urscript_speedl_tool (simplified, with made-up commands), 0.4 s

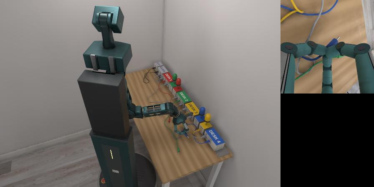R 265 1215 921, 35 81 -48, -51 -27 -82, 0, tips 0 -10 138, 4 2 135, -9 5 138. Base. Camera 1287, -3 67 74, 100 4 0

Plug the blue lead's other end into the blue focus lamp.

speedl(in_tool([0.020, -0.076, -0.060, 0.58, 0.31, -0.78]), a=5)
rq_move(242)
set_thumb([0.000, 0.004, -0.005])
set_index([-0.007, -0.004, -0.007])
set_middle([0.005, -0.004, -0.007])
set_base([0.000, 0.000, 0.000])
